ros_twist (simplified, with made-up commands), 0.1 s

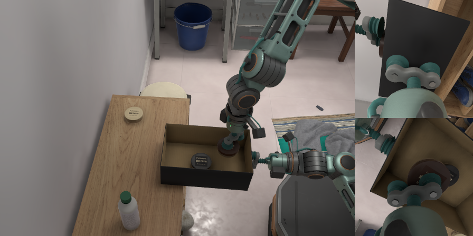R 486 58 654, 0 1 -100, 57 82 1, 0. L 430 70 590, 99 14 2, 2 0 -100, 0. Camera 513 673 1419, 14 -65 -75, -98 -21 0

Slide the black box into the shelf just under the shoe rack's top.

right_twist: {linear: {x: -0.011, y: 0.008, z: -0.181}, angular: {x: 0.00, y: 0.00, z: 0.00}}
right_gripper: {position: 0.000}
left_twist: {linear: {x: 0.000, y: 0.000, z: 0.000}, angular: {x: 0.00, y: 0.00, z: 0.00}}
left_gripper: {position: 0.000}
